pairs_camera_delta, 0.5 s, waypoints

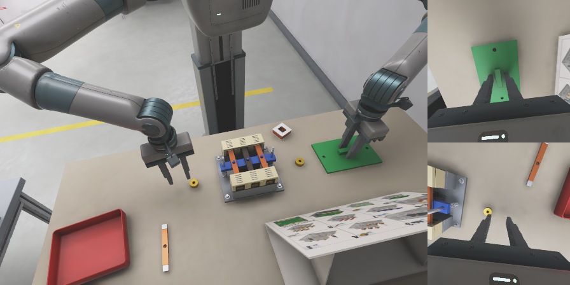R -108 107 718, 9 63 77, -95 29 -12, 44. L 443 25 771, 9 63 77, 17 76 -63, 33. Base. Camera 676, -9 -63 -78

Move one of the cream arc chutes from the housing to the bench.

R: position x=+6 y=-13 z=-17 rotation rx=+0.8 ry=+4.8 rz=+5.9 grip=+12 | L: position x=-2 y=-14 z=-17 rotation rx=+0.1 ry=+0.0 rz=+0.0 grip=+6 | base forward=+0 left=+0 turn_left=+0.0
